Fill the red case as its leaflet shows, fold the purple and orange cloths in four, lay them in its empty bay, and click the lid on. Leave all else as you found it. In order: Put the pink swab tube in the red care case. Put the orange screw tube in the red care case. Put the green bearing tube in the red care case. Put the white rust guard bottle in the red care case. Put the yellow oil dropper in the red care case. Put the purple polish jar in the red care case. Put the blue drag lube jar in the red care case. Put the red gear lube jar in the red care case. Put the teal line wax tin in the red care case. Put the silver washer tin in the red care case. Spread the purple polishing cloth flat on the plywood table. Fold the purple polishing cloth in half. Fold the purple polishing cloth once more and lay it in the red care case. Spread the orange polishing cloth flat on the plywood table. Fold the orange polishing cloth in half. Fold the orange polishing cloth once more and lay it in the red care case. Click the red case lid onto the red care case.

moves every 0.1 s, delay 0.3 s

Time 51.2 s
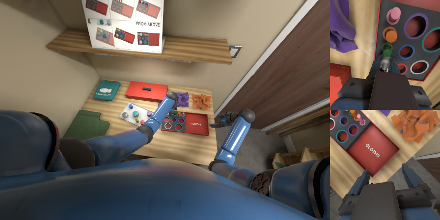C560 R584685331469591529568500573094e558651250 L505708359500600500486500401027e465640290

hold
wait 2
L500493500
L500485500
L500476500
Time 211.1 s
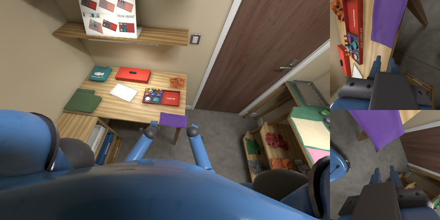C559 R551719327522591536547458578029e549652228 L473716340509578562489562423025e433651234

R508493495490510508500 L491490500494499501500
R508494494490510508500 L491491500495500501500
R508495495490511508504 L491492500495500501503
R508496495490511509500 L490492501495500501500
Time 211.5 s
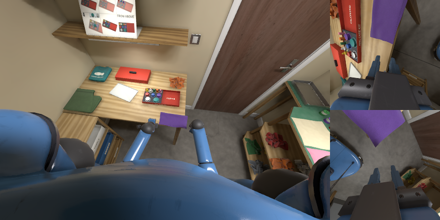C559 R554716325515597518562477575034e548653235 L470711340508584553489554417029e435651235

R507497494491510510500 L490492502496500501500
R507498494492510510500 L489493502497500501500
R507498493492510510503 L489494501497500500504
R507498493492510510500 L488494502497500500500
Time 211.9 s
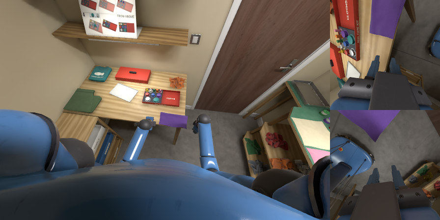C560 R558714323502600502576497565038e549652242 L466708341507588547488548413032e437652237

R507499493492510510500 L488495502497500501500
R507499494493510511500 L488495502497500501500
R507498494493510511504 L489494502497500500503
R507498495494510511500 L489494502498500500500
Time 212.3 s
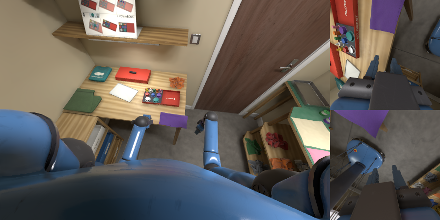C559 R561714320486599491584516552041e551652247 L460705341506590543487544411036e438652238

R506498495494510512500 L488495502498500501500
R506498495495510512500 L488495502497500501500
R507498495495510512503 L489494502497500501503
R507497495496509512500 L489494502497500500500
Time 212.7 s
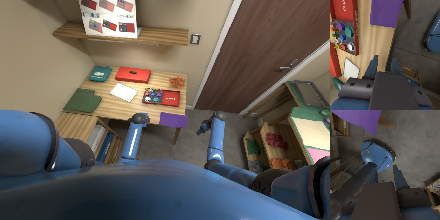C560 R564713317467593486586536537045e554651251 L455703342506592540487540409039e440652240

R507497495496510512500 L488494502497500500500
R506497496497510513500 L488495502497499501500
R506497497497510513503 L488495502498499501503
R507497496498510513500 L488494502498500501500
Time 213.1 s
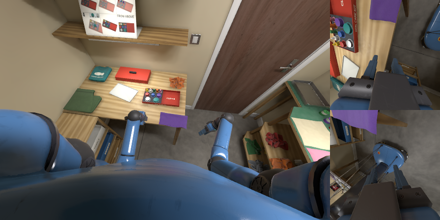C560 R567712315448585486582553521048e559650254 L450700343506593535487536408042e441652243

R507497496498510513500 L488494502497500500500
R507497497499510513500 L489494502497500500500
R508497497499510512504 L489494502497500501503
R508496497500510512500 L488494502497500501500
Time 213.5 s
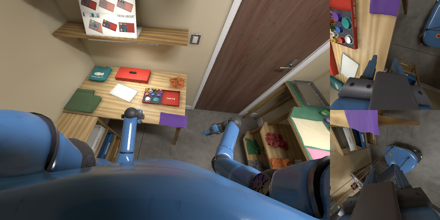C559 R570711314431572493571570507051e564649256 L445698344505595532487532406045e441653246

R507496497500509512500 L488495502
R506497498500508511500 L490495501498500500500
R506497499501507510500 L492496501498500500500
R505498499501505507500 L494497501498500501500
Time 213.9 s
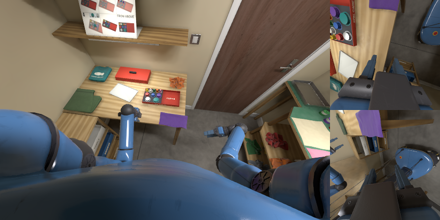C560 R573709312418557504557582497055e569648256 L440696345504596528487528405048e441653250

R503499499500504504500 L496498501499500501503
R501499499500502502500
hold
hold
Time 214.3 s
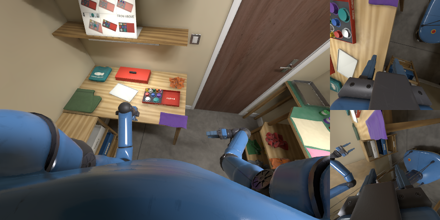C560 R575708312413548512547588493055e572647256 L437694346504597526486526404048e441653252

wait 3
B501501500
B506505500
L499500500 B513510500
B521515500
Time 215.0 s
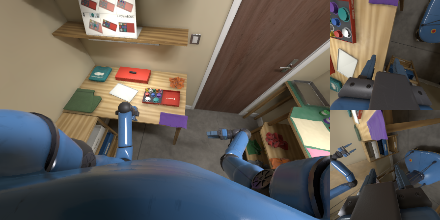C559 R575708312413547512547588493055e572647256 L437694346503597526486526404051e441653252

B526519500
B531523500
B533526500
B535526500
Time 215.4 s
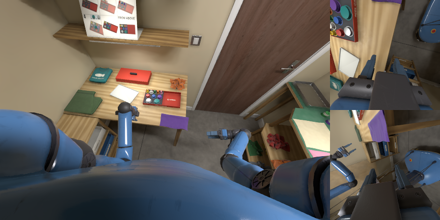C559 R575708313413547512546588494055e571647260 L437694346503596526486526405051e439653256

B534526500
B533525500
B530522499
B525519500
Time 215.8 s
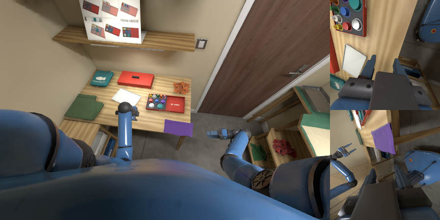C560 R575708312413547512547588493055e572647258 L437694345503597526486526404051e440653254

B520515500
B514510500
B507505500
hold
